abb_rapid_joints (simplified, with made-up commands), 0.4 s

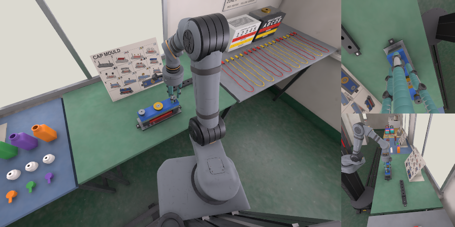R joints -1 -14 17 117 -16 55 52, 514 76 133, -1 -3 -100, -77 -64 2, 42. Torso joints 722. Base. Head -8 57. Camera 10 159 743, 54 -7 -84, -13 -99 0
MoveAbsJ [-0.8,-14.4,16.8,116.9,-16.4,54.7,52.4], v10, fine, tool0;
g_MoveTo 42.4;
Set_torso [721.9];
Set_base [0.0,0.0,0.0];
Set_head [-7.6,56.8];

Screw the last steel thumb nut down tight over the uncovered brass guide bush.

MoveAbsJ [5.5,-23.3,17.6,115.7,-16.0,55.4,5.9], v100, fine, tool0;
